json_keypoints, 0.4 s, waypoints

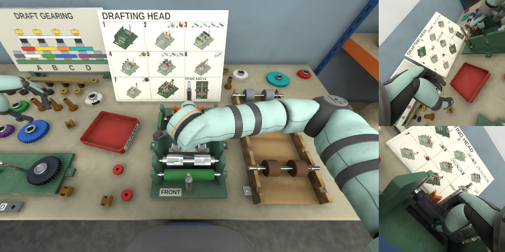R 499 5 55, 22 -4 -97, 97 -1 22, 19, tips 12 23 104, 17 54 105, 3 55 105. L 418 347 192, 0 0 -100, -90 43 0, 30, tips 12 -18 104, 17 -61 105, 3 -61 105. Base. Head 0 42. Camera 199 2 459, 56 0 -83, 0 -100 0
{"right": {"points": [472.0, 10.4, 172.0, 479.9, 5.2, 50.8, 517.6, 4.9, 59.5], "thumb": [12.5, 22.9, 104.4], "index": [17.4, 53.7, 104.8], "middle": [3.0, 54.7, 104.8]}, "left": {"points": [418.0, 346.7, 312.0, 395.7, 357.7, 192.0, 441.0, 336.2, 192.1], "thumb": [12.3, -18.1, 104.0], "index": [17.3, -60.9, 105.2], "middle": [2.9, -60.7, 104.9]}, "base": [0.0, 0.0, 0.000], "head": [0.002, 0.734]}

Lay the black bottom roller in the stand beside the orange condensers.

{"right": {"points": [471.7, 10.1, 168.4, 486.9, 4.9, 48.8, 510.2, 4.7, 54.2], "thumb": [14.8, 44.7, 97.1], "index": [17.2, 41.4, 101.0], "middle": [3.3, 48.1, 102.1]}, "left": {"points": [417.3, 346.8, 312.3, 395.0, 357.8, 192.2, 440.4, 336.3, 192.4], "thumb": [12.4, -18.2, 104.0], "index": [17.3, -60.2, 105.2], "middle": [2.9, -60.7, 104.8]}, "base": [-0.1, 0.0, 0.000], "head": [0.000, 0.732]}
